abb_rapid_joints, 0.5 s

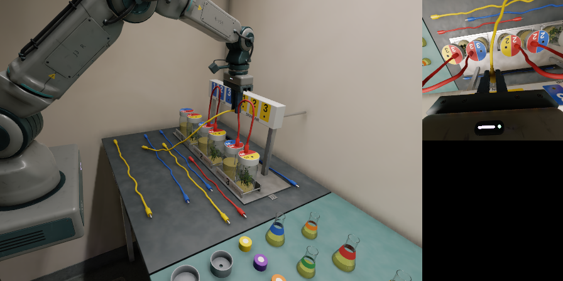R joints 12 40 27 73 -20 67 17, 677 42 252, 7 0 -100, 1 100 0, 12. Torso joints 596. Base. Camera 231 -598 495, 44 79 -43, 89 -46 6
MoveAbsJ [12.0,40.3,27.3,73.0,-19.5,67.3,16.5], vmax, fine, tool0;
g_MoveTo 12.3;
Set_torso [596.3];
Set_base [0.0,0.0,0.0];

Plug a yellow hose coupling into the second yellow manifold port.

MoveAbsJ [10.7,45.8,27.1,64.7,-20.7,69.6,12.0], vmax, fine, tool0;
g_MoveTo 0.0;
